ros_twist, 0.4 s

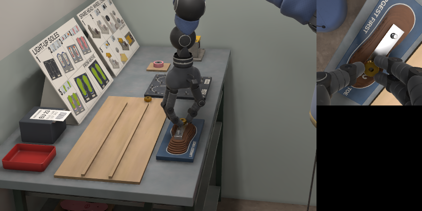R 575 -181 75, 0 0 -100, 98 18 0, 15, tips 0 -19 176, 15 17 178, -15 19 177. Camera 870 1295 789, -13 -90 -41, -99 16 -3

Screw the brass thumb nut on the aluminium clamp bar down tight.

twist: {linear: {x: 0.001, y: -0.001, z: 0.003}, angular: {x: 0.00, y: 0.01, z: 0.16}}
gripper: {position: 0.018}
thumb: {thumb_x: 0.000, thumb_y: -0.032, thumb_z: 0.011}
index: {index_x: 0.000, index_y: 0.029, index_z: 0.009}
middle: {middle_x: 0.000, middle_y: 0.023, middle_z: 0.006}
